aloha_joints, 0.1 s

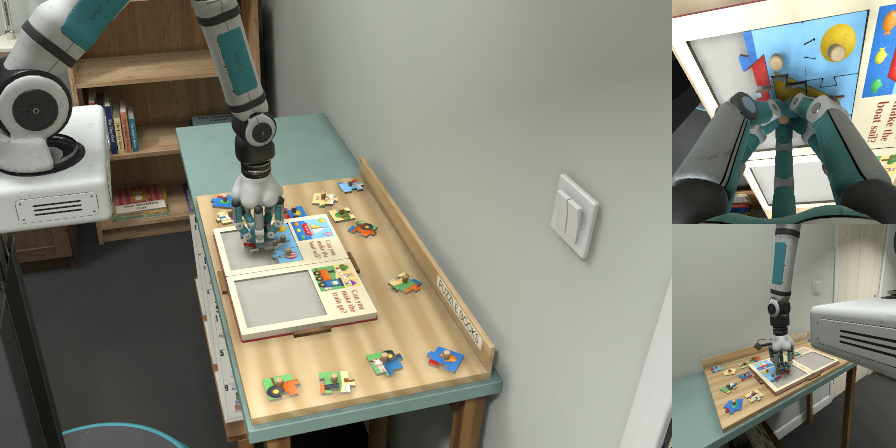R joints -15 39 126 1 14 76, 440 103 62, 0 0 -100, 47 -89 0, 6, tips 0 -11 145, 10 -3 146, 6 9 146, -7 9 146, -11 -3 146. Torso joints 780. Base. Camera 228 -1215 911, 24 82 -53, 96 -27 1
[-0.259, 0.685, 2.205, 0.018, 0.249, 1.328, 0.04, 0.000, -0.011, 0.145, 0.010, -0.003, 0.146, 0.006, 0.009, 0.146, -0.007, 0.009, 0.146, -0.011, -0.003, 0.146, 0.780, 0.000, 0.000, 0.000]

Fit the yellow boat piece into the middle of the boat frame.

[-0.259, 0.700, 2.198, 0.019, 0.240, 1.327, 0.04, 0.000, 0.005, 0.134, -0.013, 0.004, 0.130, -0.009, -0.012, 0.128, 0.008, -0.010, 0.130, 0.011, 0.004, 0.130, 0.780, 0.000, 0.000, 0.000]
